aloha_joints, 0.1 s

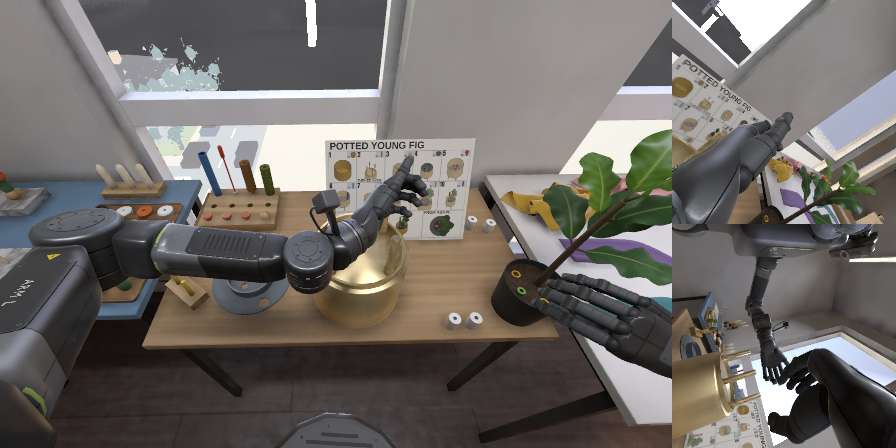R joints -46 46 42 123 -30 60 53, 288 -301 300, 75 51 -42, -15 75 64, 39, tips 14 20 124, 21 74 125, 4 74 126, -12 74 121, -28 76 109. L joints 73 28 -94 118 156 41 5, 423 -137 367, 5 -100 0, -100 -5 0, 0, tips 65 -96 79, 23 -82 106, 5 -87 114, -14 -80 107, -33 -72 92. Torso joints 313. Base. Head 3 46. Camera 83 2 684, 67 4 -74, 5 -100 0
[1.267, 0.480, -1.635, 2.062, 2.724, 0.722, 0.080, 0.00, 0.065, -0.096, 0.079, 0.023, -0.082, 0.106, 0.005, -0.087, 0.114, -0.014, -0.080, 0.107, -0.033, -0.072, 0.092, -0.805, 0.799, 0.734, 2.148, -0.525, 1.040, 0.926, 0.41, 0.014, 0.020, 0.124, 0.021, 0.074, 0.125, 0.004, 0.074, 0.126, -0.012, 0.074, 0.121, -0.028, 0.076, 0.109, 0.313, 0.000, 0.000, 0.000, 0.052, 0.803]

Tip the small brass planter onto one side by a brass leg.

[1.260, 0.482, -1.635, 2.060, 2.716, 0.719, 0.082, 0.00, 0.065, -0.096, 0.079, 0.023, -0.074, 0.101, 0.005, -0.077, 0.107, -0.013, -0.072, 0.102, -0.031, -0.063, 0.088, -0.805, 0.799, 0.734, 2.148, -0.525, 1.040, 0.926, 0.41, 0.014, 0.020, 0.124, 0.020, 0.074, 0.125, 0.004, 0.074, 0.126, -0.012, 0.074, 0.121, -0.028, 0.076, 0.110, 0.313, 0.000, 0.000, 0.000, 0.051, 0.804]
